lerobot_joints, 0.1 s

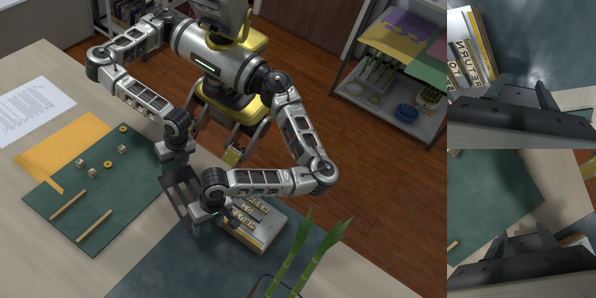R joints 94 -2 -95 92 -85 86 -153, 344 88 89, -2 -3 -100, -92 39 0, 60. L joints 75 59 -71 104 -98 98 110, 439 295 92, 1 3 -100, 92 -39 0, 60. Torso joints 299. Base. Camera 907 550 1075, -56 -30 -77, -60 79 13
{"right_j1.pos": 94.1, "right_j2.pos": -1.7, "right_j3.pos": -95.0, "right_j4.pos": 92.3, "right_j5.pos": -85.0, "right_j6.pos": 86.4, "right_j7.pos": -153.4, "right_grip.pos": 55, "left_j1.pos": 74.7, "left_j2.pos": 59.4, "left_j3.pos": -70.8, "left_j4.pos": 104.0, "left_j5.pos": -97.7, "left_j6.pos": 98.2, "left_j7.pos": 109.7, "left_grip.pos": 55, "t1.pos": 299.1, "forward.pos": 0.0, "left.pos": 0.0, "turn_left.pos": 0.0}

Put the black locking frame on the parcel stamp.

{"right_j1.pos": 94.2, "right_j2.pos": -1.9, "right_j3.pos": -94.6, "right_j4.pos": 92.2, "right_j5.pos": -85.8, "right_j6.pos": 85.2, "right_j7.pos": -153.1, "right_grip.pos": 55, "left_j1.pos": 74.6, "left_j2.pos": 58.9, "left_j3.pos": -70.6, "left_j4.pos": 104.4, "left_j5.pos": -96.3, "left_j6.pos": 98.0, "left_j7.pos": 110.2, "left_grip.pos": 55, "t1.pos": 299.2, "forward.pos": 0.0, "left.pos": 0.0, "turn_left.pos": 6.9}
